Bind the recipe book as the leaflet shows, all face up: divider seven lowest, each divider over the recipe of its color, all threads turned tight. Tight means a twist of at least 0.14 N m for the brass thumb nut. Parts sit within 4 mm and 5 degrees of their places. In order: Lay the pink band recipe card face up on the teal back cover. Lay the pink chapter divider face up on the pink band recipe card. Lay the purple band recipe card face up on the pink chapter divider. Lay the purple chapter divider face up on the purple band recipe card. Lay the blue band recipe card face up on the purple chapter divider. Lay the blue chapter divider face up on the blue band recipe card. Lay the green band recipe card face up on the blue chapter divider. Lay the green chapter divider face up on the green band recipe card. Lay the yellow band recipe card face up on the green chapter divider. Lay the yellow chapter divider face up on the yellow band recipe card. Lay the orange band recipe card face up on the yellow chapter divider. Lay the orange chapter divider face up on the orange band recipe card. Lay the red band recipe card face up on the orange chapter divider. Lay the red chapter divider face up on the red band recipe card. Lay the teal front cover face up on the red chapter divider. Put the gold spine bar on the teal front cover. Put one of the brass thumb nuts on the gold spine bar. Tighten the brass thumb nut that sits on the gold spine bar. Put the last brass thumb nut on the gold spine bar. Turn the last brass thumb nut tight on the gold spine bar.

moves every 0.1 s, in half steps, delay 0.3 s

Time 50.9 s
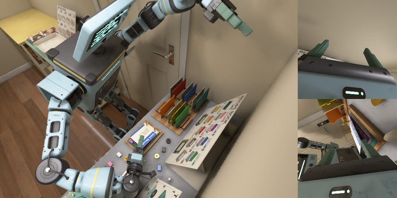C550 R469686329515525596480596478091e388650289 L559560351544534417436447444110e496582448

R481460494492498489500
R513436522483494476480
R541436544477492472500
R555450554477492472490
R563462561479494471500
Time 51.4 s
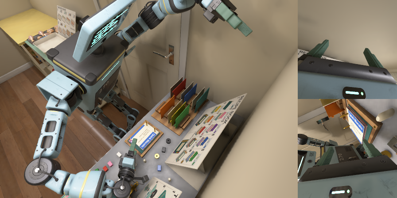C550 R461682324516527595484596476087e380645288 L559560350544534417436447444110e496582448

R565470564479494471490
R568476567478494469500e557488504
R570480568478494469490
R569484566479494471500
R569488566477494472490
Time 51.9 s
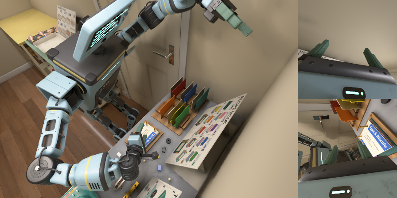C550 R476669339519541589512589457057e388642288 L559560350544534417436447444110e496582448

R572490567476494470500
R573494568479494471490
R572496567479494471500e573484527
R572498567479494471492e570476529
R572502567476494470500e572482535
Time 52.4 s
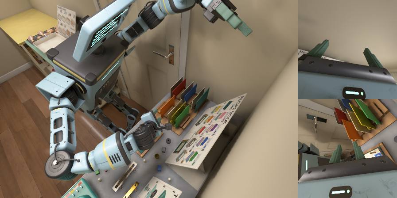C550 R495665358526553581538571441037e407639291 L559560350544534417436447444110e496582448

R574506565476494470500e571488541
R574510565478496469500e569488545
R574514565479496471500e566488548
R570522563477494472500e564492552
R566528558476494470500e557494553
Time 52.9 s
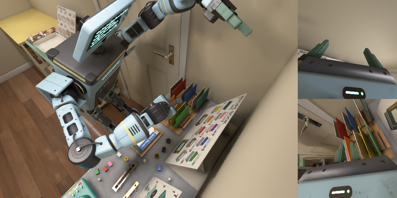C550 R514664377537560571559544432018e427635300 L559560351544534417436447444110e496582448

R556538548478494469500e544500545
R546546536480494472500
R526552519486498480500
R512550506493500490500
R503538500
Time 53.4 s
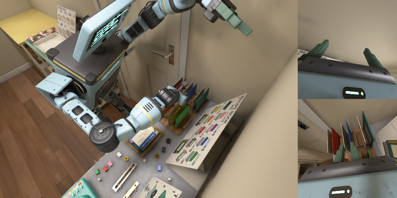C550 R532670393550561562571512431018e443633314 L559560351544534417436447444110e496582448

R500522497
R499512498
hold
hold
hold
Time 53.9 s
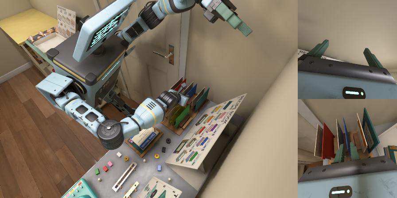C550 R536681396555560558573500432018e445638318 L559560351544534417436447444110e496582448

R500500500499500498482
hold
hold
hold
R502482499
R500452500
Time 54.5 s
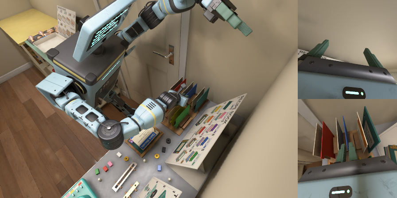C550 R536682396555560558573499431003e445638318 L559560351544534417436447444110e496582448

R500420500
R500402500
R495394496502500503500
R489398491503500508500e490448493
R473418473510502515500e478458479
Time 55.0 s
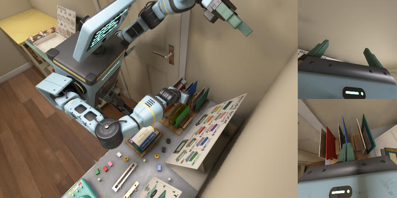C550 R536672396555560558573499431001e445633317 L559560351544534417436447444110e496582448

R451448452517504524500e462488461
R434472434521506529500e447508447
R429488428522506531500e442514446
R429498428523504533500e440518450
R427504429523504533500
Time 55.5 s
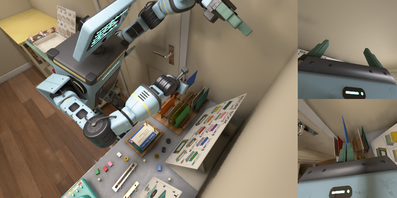C550 R530649390549562561571513430001e440623312 L559560351544534417436447444110e496582448

R427508429523504533500
R427514429523506533500
R429518431523506533500
R430522429523504533500
R431524431523504533500
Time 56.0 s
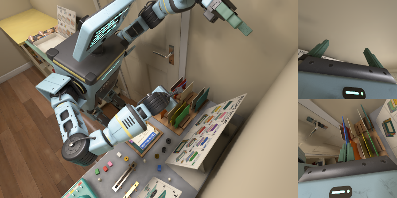C550 R511647371535560572558546433001e423627298 L559560351544534417436447444110e496582449

R431528431523506533500
R431532431523506533500
R432536433523504533500e441514486
R436542435523504533500
R442548439522504531500
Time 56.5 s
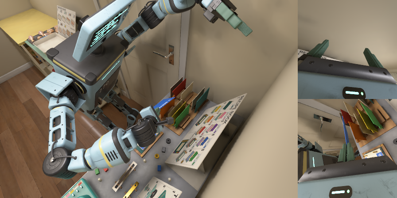C550 R492653352522552583537574444001e405635290 L559560351544534417436447444110e496582449

R446554445520506532500
R452560453522506534500
R464566464523504533500
R478566479522504531500
R489558491519504526500
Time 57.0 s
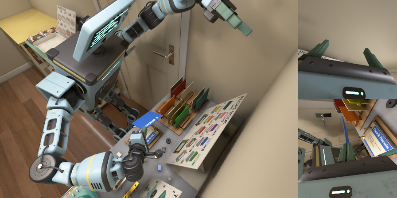C550 R475664335513539591509591460001e391640288 L559560351544534417436447444110e496582448

R496544498512502516500
R500526500505502507500
R500510500
hold
hold
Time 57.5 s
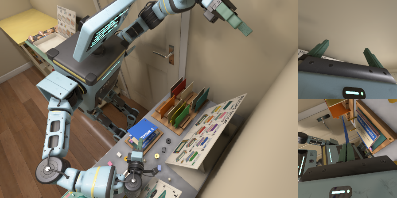C550 R469680329509524597484596477001e391648289 L559560351544534417436447444110e496582448

hold
R500506500500500503500
R500512500498500504500
R501516502498500504500
R501516502497500502500
R500510500497500502500
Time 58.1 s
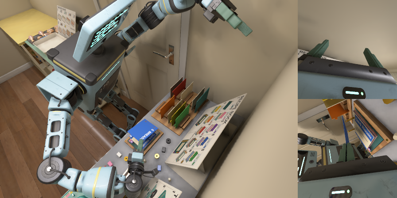C550 R469682329509524597483596478001e391648289 L559560351544534417436447444110e496582448

R500504500
hold
hold
R500500500500500500540
R500500500500500500540
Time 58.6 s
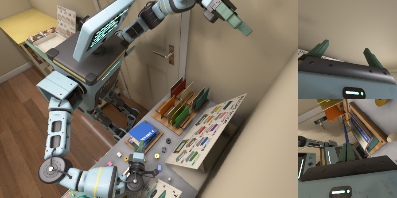C550 R469685329509527596480595476001e392649289 L559560351544534417436447444110e496582448

R500500500500500500540
R500500500500500500540
R500500500500500500540
R500500500500500500535
hold
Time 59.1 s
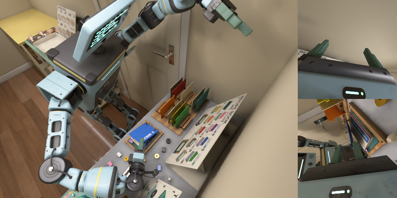C550 R469685329509527596480595476040e392649289 L559560351544534417436447444110e496582448

hold
R499498498500500500520
R489498491
R474500481
R460498475
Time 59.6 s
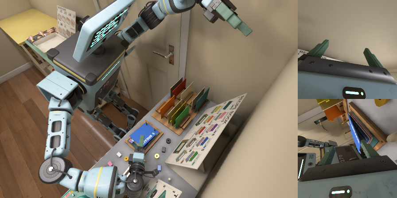C550 R469685329509527596480595476088e392649289 L559560351544534417436447444110e496582448

R454490474499498498489
R479462495491496487500e471470494
R513436522483496476479
R538436547479494471500
R550450560479494471489
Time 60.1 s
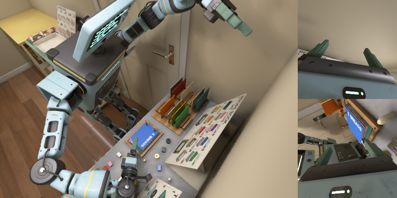C550 R461683324509528596482595474094e385647288 L559560350544534417436447444110e496582448

R559462566481494470500
R561472569481494470490
R563478571481494470500
R565480571481496470489e553486506
R565484571480496468500
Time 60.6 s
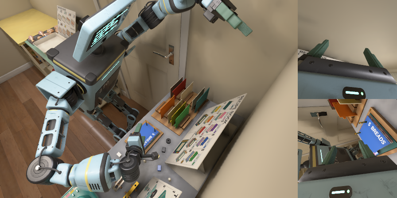C550 R473669339513542590510590457062e388641287 L559560351544534417436447444110e496582448

R565488571478494469490
R567492573479494471500
R568494572481496470489
R568496572480496468500
R567500570478496469492e567482528
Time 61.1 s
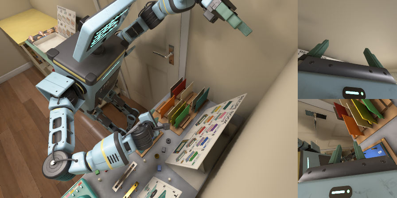C550 R491665358522554581537573442037e403639290 L559560351544534417436447444110e496582448

R568502572479496471500e572478535
R568506572481496470500e569482539
R569512569480494468500
R568516567478494469500
R566522566479496471500
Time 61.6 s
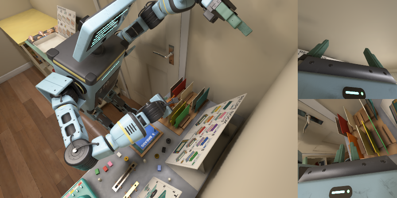C550 R509664378535560572557547433018e422635298 L559560351544534417436447444110e496582448

R562528564481496470500
R554538552480496468500
R541546537479496471500
R524550520486498480500e523506525
R512550506493500490500e507512510
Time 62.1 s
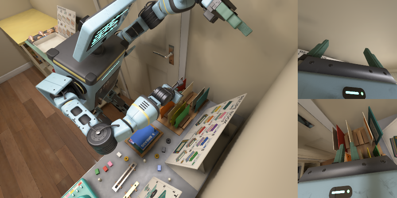C550 R526669397548561563571515431018e440633311 L559560351544534417436447444110e496582448

R504536499
R502522499
R499512498
hold
hold
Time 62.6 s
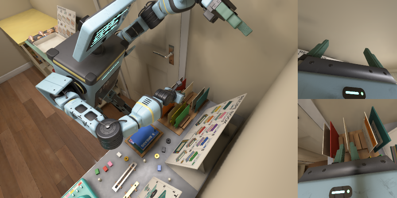C550 R531680401555560558573500431018e445635317 L559560350544534417436447444110e496582448

hold
R502500499500500500482
hold
hold
hold
R498482501
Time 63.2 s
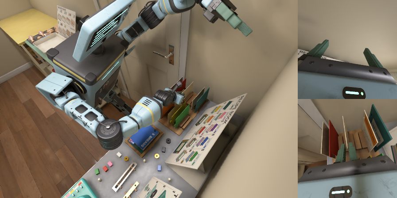C550 R531681401555560558573500431004e445636317 L559560351544534417436447444110e496582448

R498452501
R500420500
R500402500
R496394498502500503500e496444498
R490398490505500507500e491448494
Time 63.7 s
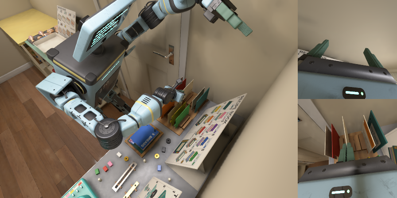C550 R531675401555560558573500431001e445633317 L559560351544534417436447444110e496582448

R475418471510502515500
R453446448517504524500
R439472431521506529500
R434488424522506531500
R432498425523506533500
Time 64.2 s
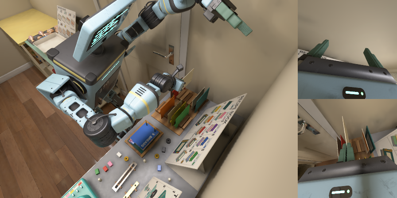C550 R527649397551561561571509431001e442621314 L559560351544534417436447444110e496582448

R432504425523504533500
R434510424523504533500
R434514424523506533500e431524461
R434516424523506533500e432522467
R434520424523504533500e430524471
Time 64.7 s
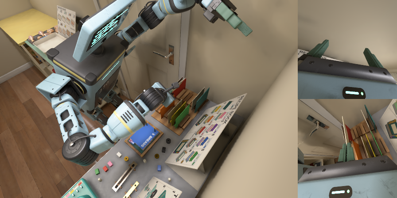C550 R509647376537560571560543433001e425626299 L559560351544534417436447444110e496582448

R437524425523504533500
R437528425523506533500
R438532426523506533500
R439536428523504533500
R441542431520504532500
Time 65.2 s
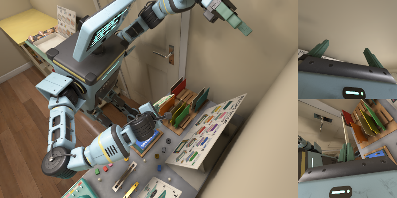C550 R491652356524552582539572443001e407633291 L559560351544534417436447444110e496582448

R445550433520506532500
R450556440523506533500
R457562450523504533500
R468564462522504531500e494520502
R480566475522506531500
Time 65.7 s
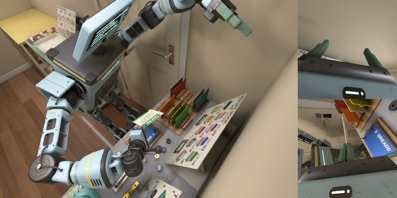C550 R476663337515540590512590458001e391639288 L559560351544534417436447444110e496582448

R489558488519504526500
R496544498512502516500
R500526500503500508500
hold
R500502500500500500500
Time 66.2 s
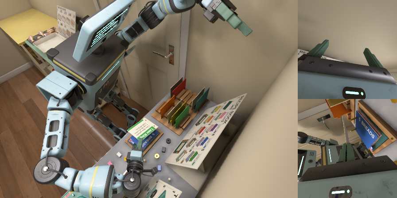C550 R469679329510525596485596477001e390646288 L559560351544534417436447444110e496582448

hold
hold
R501506502500502503500
R501512502
R500516503498500504500
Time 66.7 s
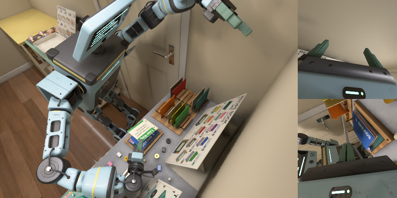C550 R469681329510524597483596478001e391648289 L559560351544534417436447444110e496582448

R501518502497500502500
hold
R500504500
hold
hold
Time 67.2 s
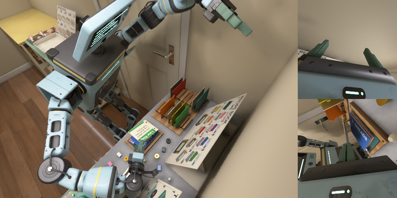C550 R469685329510526596481595476001e391648289 L559560351544534417436447444110e496582448

R500500500500500500540
R500500500500500500540
R501500502500500500540
R500500500500500500540
R500500500500500500540
R500500500500500500530
hold
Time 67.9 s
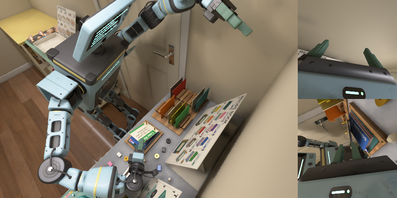C550 R469685330510526596481595476031e391649289 L559560351544534417436447444110e496582448

hold
R494500495500500500520
R482500488
R468498479
R455496471
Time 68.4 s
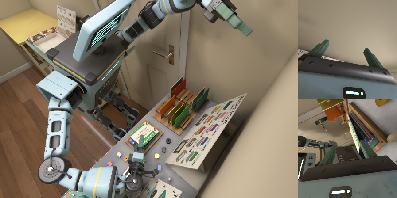C550 R469685330510526596481595476075e391649289 L559560351544534417436447444110e496582448

R463482475495500493490
R486460490487498482500
R511448505480496472482
R528448515480494468500
R541456523481494470491
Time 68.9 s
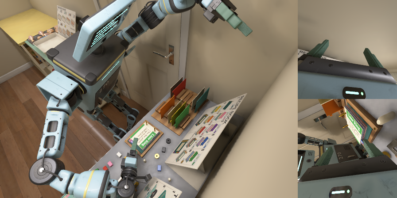C550 R461683324510527596483595475093e383647288 L559560350544534417436447444110e496582448

R547466528481494470500e523482498
R551472530480496468490
R554476531480496468500
R555482532481496470490
R556486531481496470500
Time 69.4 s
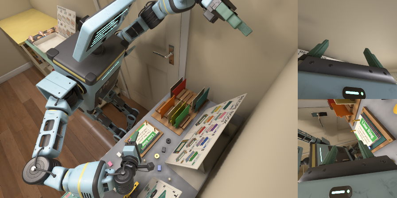C550 R469671328515541590511590458066e384641287 L559560350544534417436447444110e496582448

R558490533480496468490
R559494534478496469500
R559496534479496471490
R560498533481496470500
R560502533480496468492e537496508
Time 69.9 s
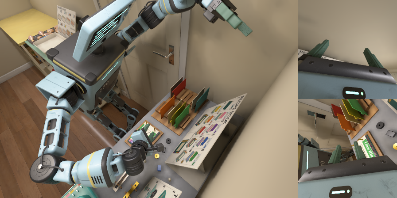C550 R484666337525551582537573443036e393640288 L559560351544534417436447444110e496582448

R558504533480496468500
R558508533481496470500
R558512533481496470500
R555518532480496468500
R552524532480496468500
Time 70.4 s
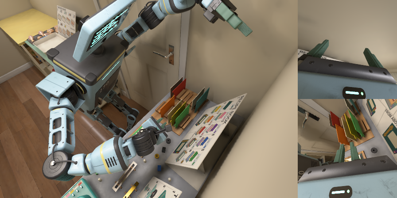C550 R500666347538557573558547433018e404639290 L559560351544534417436447444110e496582448

R545530525481496470500
R536534519481496470500
R524538513484496474500
R510540507490498485500
R504538502495500493500
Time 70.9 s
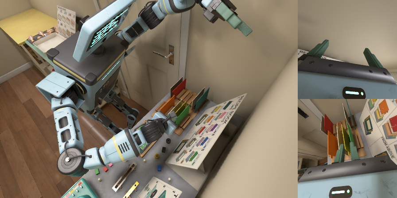C550 R514672355551557564570515431018e413643294 L559560351544534417436447444110e496582448

R500526500
R499516498e500500500
hold
hold
hold
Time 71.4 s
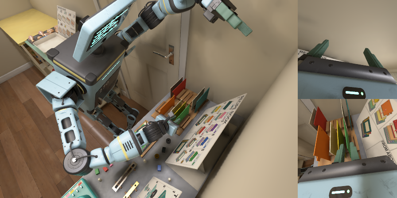C550 R518681357557555561573500431018e414648295 L559560351544534417436447444110e496582448

R500500500500500500482
hold
hold
hold
R500496500
R500472500
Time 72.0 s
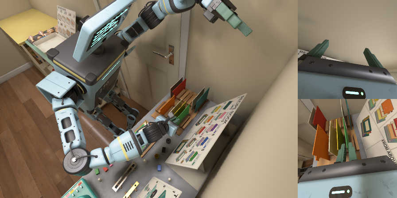C550 R518682357558555561573500431002e414647295 L559560351544534417436447444110e496582448

R500440500
R500416500
R500404500
R496404498502500503500
R491414494506500508500
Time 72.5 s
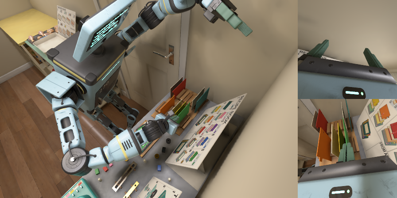C550 R518676357558555561573500431001e414644295 L559560351544534417436447444110e496582448

R477436485513502518500
R461460473519504526500
R452478468521506529500
R448490468521504529500e464494487
R446500469523504528500e458498486
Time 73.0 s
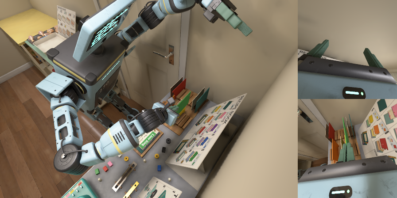C550 R515653355554556563572508431001e414634294 L559560351544534417436447444110e496582448

R446506469523504528500
R446512469521504529500
R448514468521504529500
R448518471521504529500
R449522473522504531500
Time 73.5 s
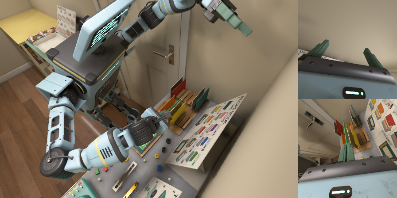C550 R501650347542555572562540433001e404633290 L559560351544534417436447444110e496582448

R451526473522504531500
R453528475521504529500
R454530476521504529500
R455534475521504529500
R459538477521506529500
